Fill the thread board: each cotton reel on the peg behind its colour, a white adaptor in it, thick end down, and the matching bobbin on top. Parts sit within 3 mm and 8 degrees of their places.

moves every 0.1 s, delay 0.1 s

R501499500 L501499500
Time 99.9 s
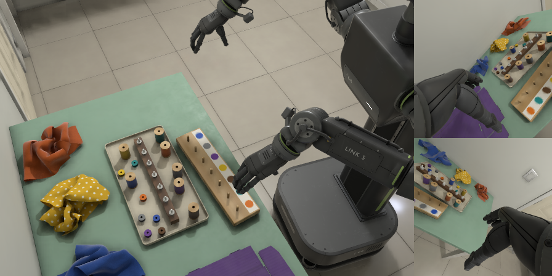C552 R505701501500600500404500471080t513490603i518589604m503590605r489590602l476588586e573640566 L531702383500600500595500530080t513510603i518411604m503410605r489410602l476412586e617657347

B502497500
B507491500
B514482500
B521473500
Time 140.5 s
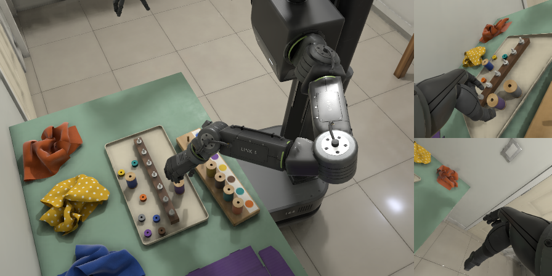C552 R440701547500600500404500471080t513490603i518589604m503590605r489590602l476588586e508640611 L482743409500600500598500518030t512490604i512431606m505464562r491466555l482467549e572681383

L500506500499498500500
hold
hold
L501500500
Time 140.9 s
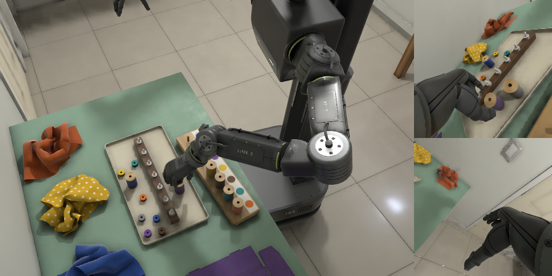C552 R440701547500600500404500471080t513490603i518589604m503590605r489590602l476588586e508640611 L482746408500600500598500521030t512490604i512431606m505464562r491466556l482467550e571681383

hold
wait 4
L501507501t500495500i500505500
L501514501
L501517501t500495500
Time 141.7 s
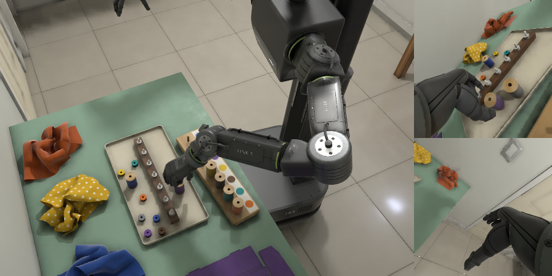C552 R440701547500600500404500471080t513490603i518589604m503590605r489590602l476588586e508640611 L482747408500600500598500521027t512489604i512433606m505464562r491466556l482467550e571682383

L501514501t500496500i500506500
Lt500496500i500507500
Lt500496500i500507500
L500500500t500496500i500507500
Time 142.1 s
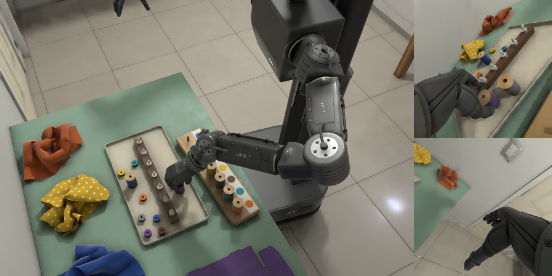C552 R440701547500600500404500471080t513490603i518589604m503590605r489590602l476588586e508640611 L482752409500600500598500521019t512484604i512440606m505464562r491466556l482467550e570683383

L500499500t500496500i500507500
L501495500500502500500t501498500i501505499
L501489501500504500500t501491498i502511497m500500499r500500498l500500499
L503480503500508501500t502483496i503517494m500500497l500500498
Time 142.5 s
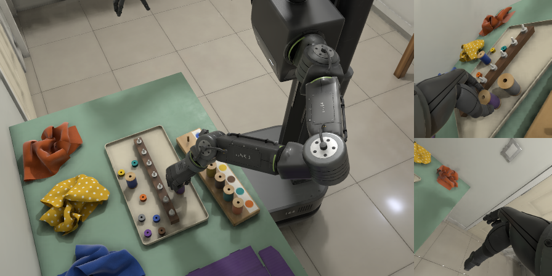C552 R440701547500600500404500471080t513490603i518589604m503590605r489590602l476588586e508640611 L482751409500600500598500520017t513483605i512443606m505464562r491466556l482467550e570683383

L506472507500511501500t501480495i502518494r500500497l501500498
L512464515500513500500t501479495i502518494m500500497l501499498
L519460523500514500500i503518494m500500497r500500498l501499498
L527463533500514500500r500500498
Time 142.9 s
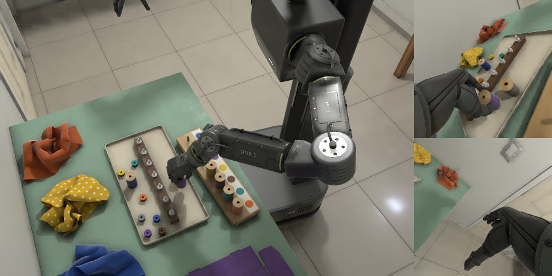C552 R440701547500600500404500471080t513490603i518589604m503590605r489590602l476588586e508640611 L484741411500600499600500508015t512482605i512445605m505464559r492466553l482466547e576681383

L533470540501514500500t502481495m500500497r500500498l500500498
L534482542501514499500
L531495539500514499500m500500497r500500498l500500498
L523508529500514499500
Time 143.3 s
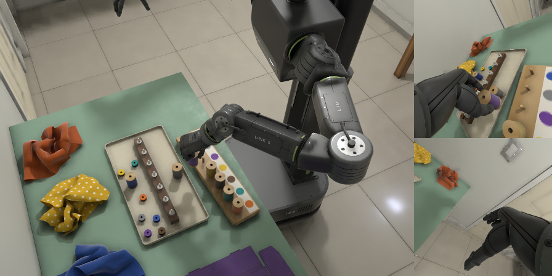C552 R440701547500600500404500471080t513490603i518589604m503590605r489590602l476588586e508640611 L495732426499600499599501489015t512481605i513445606m505464555r492466550l482466545e582681383

L515516519500512499500
L508516510501508499500m500499499r500499498l500499499
L504511504
L502506501
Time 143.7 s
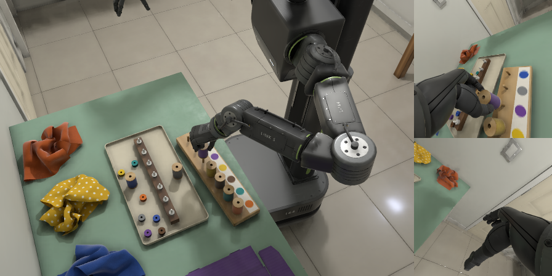C552 R440701547500600500404500471080t513490603i518589604m503590605r489590602l476588586e508640611 L499737431500600500598500479015t512481605i513445606m505463554r492466549l482466544e583683383

hold
hold
hold
hold
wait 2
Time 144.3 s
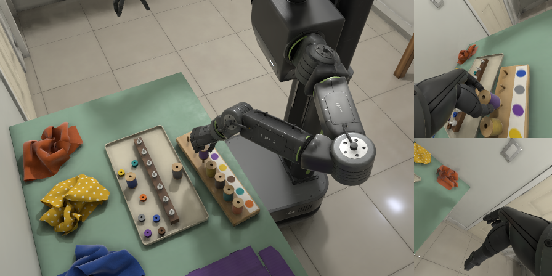C552 R440701547500600500404500471080t513490603i518589604m503590605r489590602l476588586e508640611 L499738431500600500598500478015t512481605i513445606m505463553r492465548l482465543e583683383

L500500501
L500502501
L499504500
L500505500
L500506500
